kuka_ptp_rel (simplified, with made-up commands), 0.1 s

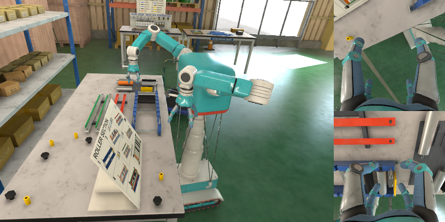R joints 112 67 -107 110 -69 70 21, 439 -248 994, 1 1 -100, -82 -57 -1, 65, tips 0 -39 123, 39 0 123, 0 39 123, -39 0 123. L joints 96 116 -78 133 -65 92 -41, 275 421 1067, 0 0 -100, 21 -98 0, 126, tips 0 73 123, 73 0 123, 0 -73 123, -73 0 123. Torso joints 423. Base. Camera 586 1228 1586, -24 -84 -49, -97 24 6

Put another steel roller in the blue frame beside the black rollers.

R: PTP_REL {A1 -0.04, A2 1.33, A3 -1.47, A4 -2.44, A5 0.53, A6 0.09, A7 -4.16}
R: GRIP(65.8)
L: PTP_REL {A1 0.00, A2 0.04, A3 0.00, A4 -0.04, A5 0.01, A6 0.02, A7 -0.07}
